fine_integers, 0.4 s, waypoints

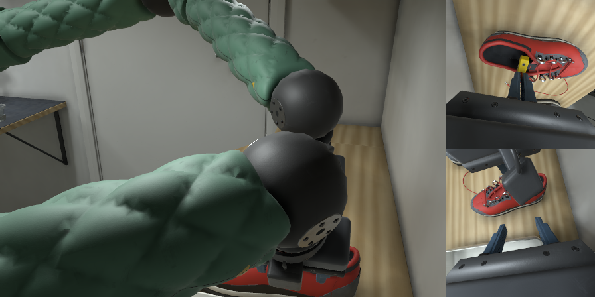R 882 -223 153, 6 57 -82, 99 -11 0, 60. L 897 -84 128, 3 23 -97, -99 11 0, 4. Base. Camera 862 -610 467, -15 91 -38, 99 15 -1
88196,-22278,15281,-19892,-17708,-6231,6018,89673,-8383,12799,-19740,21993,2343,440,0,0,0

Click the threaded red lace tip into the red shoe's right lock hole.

88149,-22281,15352,-19891,-17713,-6245,6018,89634,-8406,13198,-19735,21986,2301,41,0,4,0
